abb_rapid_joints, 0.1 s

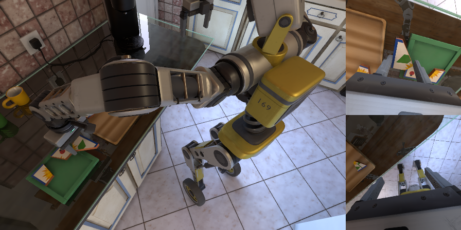R joints 116 10 -83 95 -63 98 -92, 340 31 1128, 0 0 -100, 0 -100 0, 110. L joints 14 129 -57 96 -47 56 -4, 221 606 964, 1 -1 -100, -47 88 -1, 57. Torso joints 399. Base. Camera -189 540 1551, 45 -36 -82, -59 -81 3
T_ROB_R: MoveAbsJ [116.5,9.6,-83.4,94.6,-62.8,98.0,-91.5], vmax, fine, tool0;
T_ROB_R: g_MoveTo 110.0;
T_ROB_L: MoveAbsJ [14.2,128.7,-56.9,96.0,-47.4,55.6,-4.3], vmax, fine, tool0;
T_ROB_L: g_MoveTo 56.6;
Set_torso [399.2];
Set_base [0.0,0.0,0.0];

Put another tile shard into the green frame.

T_ROB_L: MoveAbsJ [16.4,125.3,-61.3,88.6,-47.3,57.4,-11.6], vmax, fine, tool0;
T_ROB_L: g_MoveTo 48.7;
